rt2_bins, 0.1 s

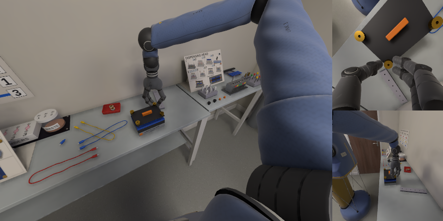R 720 -211 122, 0 0 -100, 65 76 0, 24, tips 0 -24 176, 15 22 178, -15 23 178. Base. Camera 134 -39 592, 69 -29 -66, -39 -92 0

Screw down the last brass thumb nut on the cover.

0 128 128 128 128 128 163 214 128 128 128 128 128 128 128 128 128 128 128 128
